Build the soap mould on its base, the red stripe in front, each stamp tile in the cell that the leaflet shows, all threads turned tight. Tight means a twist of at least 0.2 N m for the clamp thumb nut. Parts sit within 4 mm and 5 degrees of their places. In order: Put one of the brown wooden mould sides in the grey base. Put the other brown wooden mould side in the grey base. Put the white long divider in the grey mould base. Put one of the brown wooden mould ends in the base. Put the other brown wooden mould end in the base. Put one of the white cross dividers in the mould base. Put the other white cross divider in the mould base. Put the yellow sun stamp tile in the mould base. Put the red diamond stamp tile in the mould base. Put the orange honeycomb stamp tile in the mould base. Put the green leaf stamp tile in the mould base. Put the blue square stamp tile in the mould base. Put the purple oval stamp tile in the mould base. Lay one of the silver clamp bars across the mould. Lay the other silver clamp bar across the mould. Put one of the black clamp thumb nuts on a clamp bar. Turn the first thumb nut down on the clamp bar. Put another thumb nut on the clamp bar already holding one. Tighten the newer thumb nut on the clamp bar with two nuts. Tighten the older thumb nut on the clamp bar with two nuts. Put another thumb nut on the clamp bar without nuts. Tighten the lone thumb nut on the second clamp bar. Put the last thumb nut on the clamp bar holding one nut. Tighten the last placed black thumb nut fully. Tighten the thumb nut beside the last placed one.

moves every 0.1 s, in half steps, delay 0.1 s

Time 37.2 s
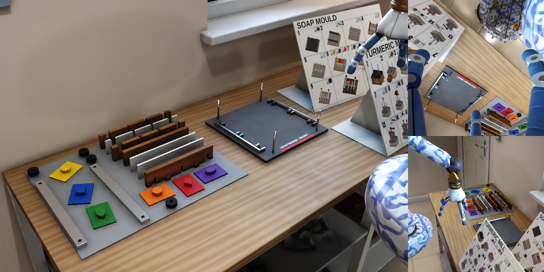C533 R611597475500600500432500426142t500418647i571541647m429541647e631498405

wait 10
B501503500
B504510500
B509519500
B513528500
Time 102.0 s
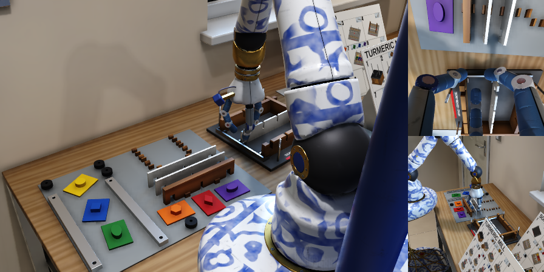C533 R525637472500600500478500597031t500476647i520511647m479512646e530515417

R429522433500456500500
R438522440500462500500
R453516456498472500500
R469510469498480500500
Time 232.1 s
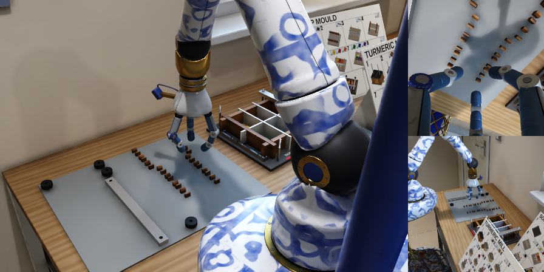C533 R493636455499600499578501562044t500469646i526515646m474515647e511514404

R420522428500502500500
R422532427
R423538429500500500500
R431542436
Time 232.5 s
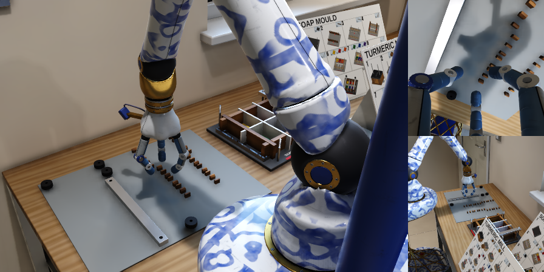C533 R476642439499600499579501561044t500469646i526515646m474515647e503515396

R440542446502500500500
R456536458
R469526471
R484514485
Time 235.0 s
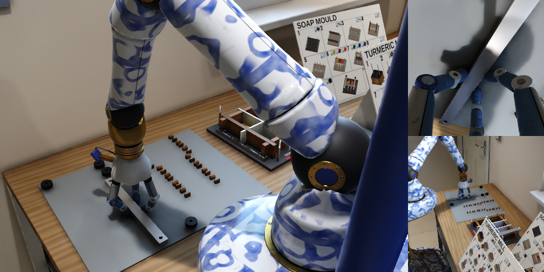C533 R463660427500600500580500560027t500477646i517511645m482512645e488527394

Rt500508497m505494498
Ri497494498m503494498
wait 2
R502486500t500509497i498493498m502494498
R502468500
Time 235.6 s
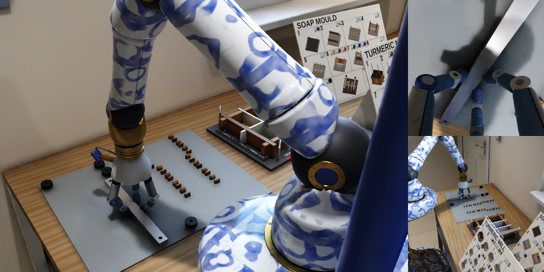C533 R463660427499600500580500560024t500477646i515511645m485511645e488527394

R502444502t500510496m501493498
R502424504
R514418515
R529422529i499493499m501494499
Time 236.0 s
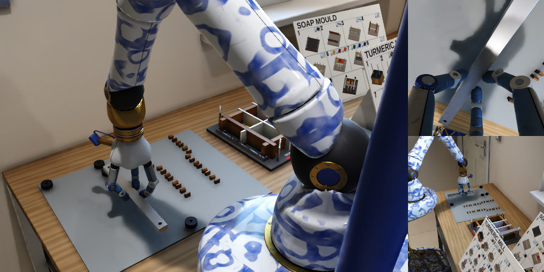C533 R463647428499600500580500560024t500477646i515510644m484510644e493521389

R551442549500498500500t500509497i494496497m506496497
R569464566
R578484577
R580494578500498498500i497495498m503495498
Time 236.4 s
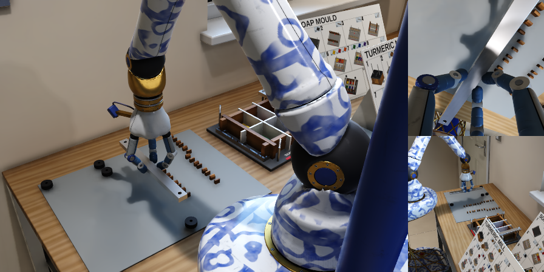C533 R473637437499600501579500561022t500477646i514511644m486511644e503514391

R580500578
R580500578
R580500578500498500500
R580498578
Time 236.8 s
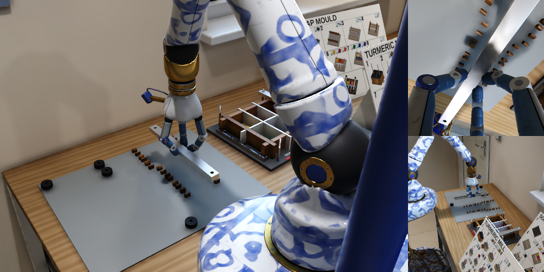C533 R492637455500600500578500562021t500477646i513511644m487511644e508515401

R582498576
R580498576
R580498576500498500500
R580498578
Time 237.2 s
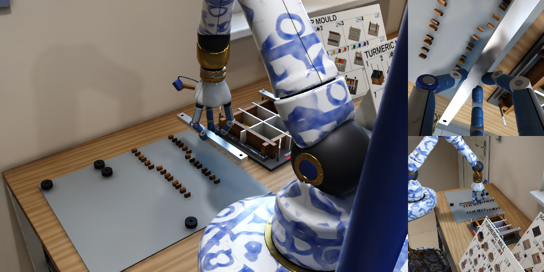C533 R509637472500600500578501563021t500477646i513511644m487511644e514518411

R580498578502498500500
R580498576
R573500569
R564500560502498500500
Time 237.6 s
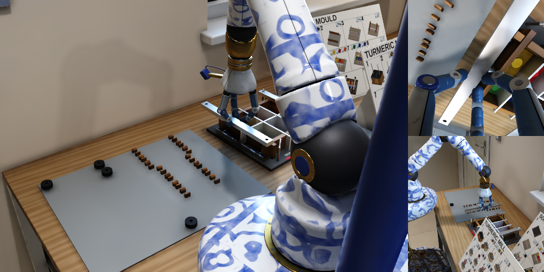C533 R526636488500600500577501564021t500477646i513511644m487511644e521523423

R545504544
R527508527
R511506513
R504502504
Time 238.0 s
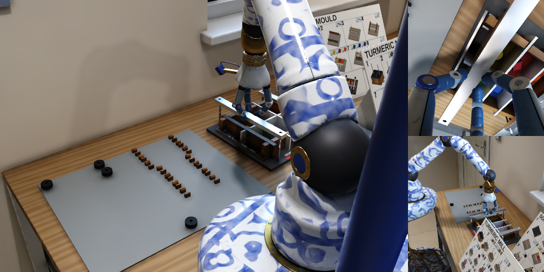C533 R534638496500600500576500565021t500477646i513511644m487511644e526528430

hold
hold
hold
R500500500498500502500
R500502500
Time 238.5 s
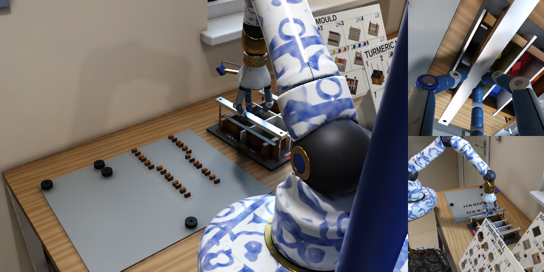C533 R534638496500600500576500565021t500477646i513511644m487511644e526529430

R500504500498500502500
R500504500498500502500
R502504500496500504500
R502506500
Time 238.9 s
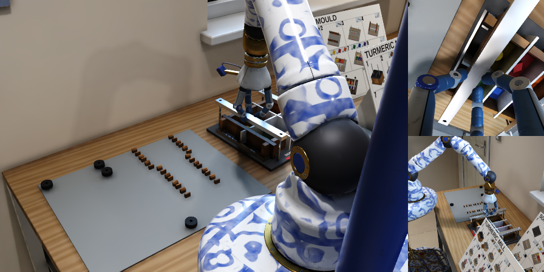C533 R534639496498600499576503565021t500477646i513511644m487511644e527529431

R500508500
R498508500
R500508500
R500508500
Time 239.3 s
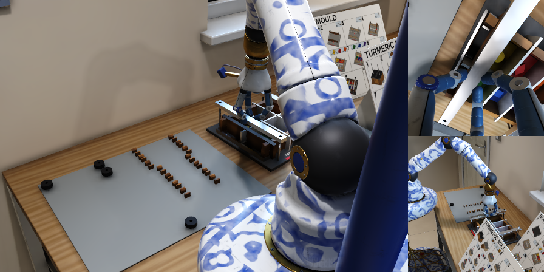C533 R534641496497600498576504564021t500477646i513511644m487511644e527531432

R500510500
R500510500
R500508500
R500508500
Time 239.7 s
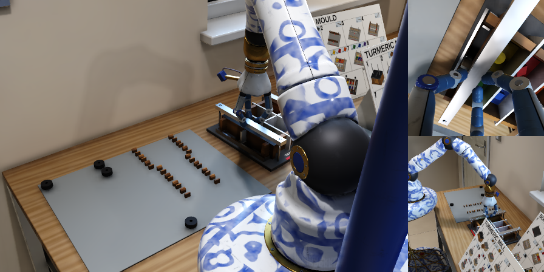C533 R534643497497600498576504564021t500477646i513511644m487511644e527532433

R500510500
R500510500
R500508500t500509496i498494498m502494498
R500508500
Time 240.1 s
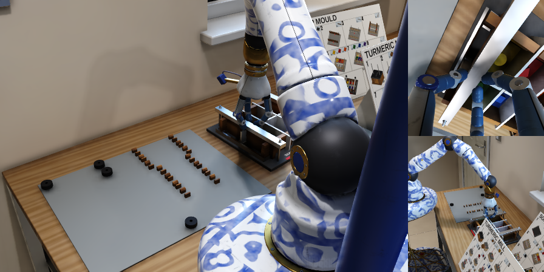C533 R534646497497600498576504564021t500477646i513511644m487511644e527533434

R502508500
R502506500
hold
R500498500
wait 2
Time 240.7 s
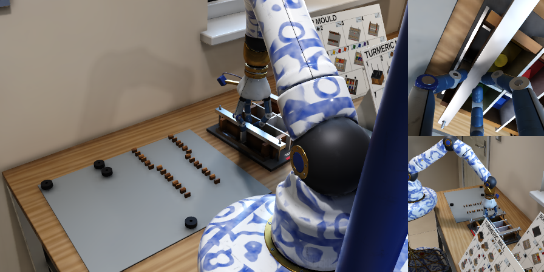C533 R534647497496600498576504565021t500477646i513510644m487510643e527534435

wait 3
Rt500509497i498495499m501495499
R500500500t500504499i499497500m501498500
Rt500500499i500500499m500500499
Rt500499500i501500500m499500500
Rt500499500i502501500m498501500
Rt500498500i503501500m497501500
Rt500497500i504502500m496502500
Rt500495500i509503502m492503502
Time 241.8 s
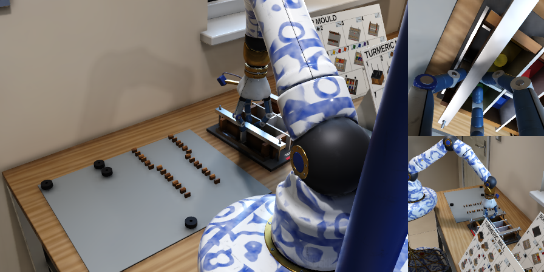C533 R535647497497600498576504564025t500474647i514512644m485512644e527534435

Rt500497500i509503502m492503502
Ri507502502m493502502
Ri504501501
R500490500m497500501
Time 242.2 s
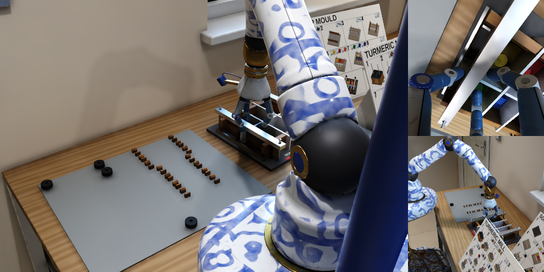C533 R534647497497600498576504564040t500470646i523515646m477515645e527534435

R500474498
R485458493t500502500i500499500m500499500
R464446485t500504499i496497499m504498499
R435456474t500502500i499499500m502499500
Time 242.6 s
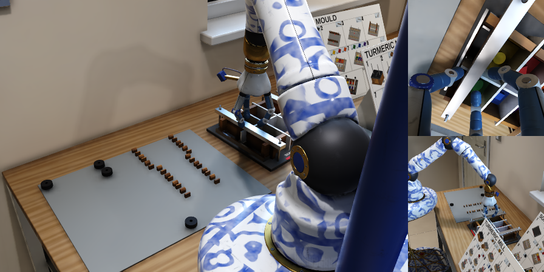C533 R533642496496600498576504564042t500471646i525515646m475514646e527531432

R412478465t500501500
R396494460500498498500t500504499i496497499m505497499
R391498459t500500501i500500501m500500501
R393500456t500503499i496498499m504498499
